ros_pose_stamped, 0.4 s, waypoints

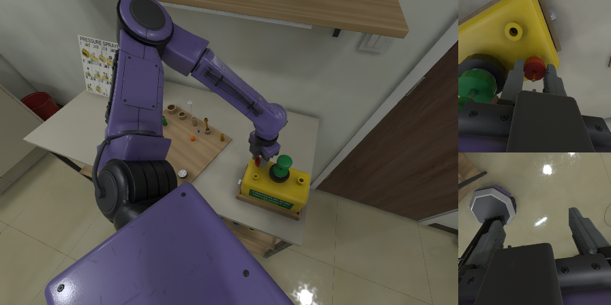R 416 -568 465, 0 0 -100, 0 -100 0, 94. L 415 242 177, 1 0 -100, 14 99 0, 31. Base. Head 48 56. Camera 97 53 746, 37 42 -83, 74 -67 0
right_pose: {position: {x: 0.4156, y: -0.5682, z: 0.4653}, orientation: {x: 1.000, y: 0.000, z: 0.000, w: 0.000}}
right_gripper: {position: 0.0940}
left_pose: {position: {x: 0.4150, y: 0.2421, z: 0.1766}, orientation: {x: 0.069, y: 0.998, z: 0.002, w: 0.004}}
left_gripper: {position: 0.0309}
base: {forward: 0.0000, left: 0.0000, turn_left: 0.000}
head: {pan: 0.839, tilt: 0.977}

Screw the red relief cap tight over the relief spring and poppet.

right_pose: {position: {x: 0.4162, y: -0.5687, z: 0.4649}, orientation: {x: 1.000, y: 0.000, z: 0.000, w: 0.000}}
left_pose: {position: {x: 0.4149, y: 0.2412, z: 0.1760}, orientation: {x: -0.185, y: 0.983, z: -0.001, w: 0.001}}
left_gripper: {position: 0.0428}
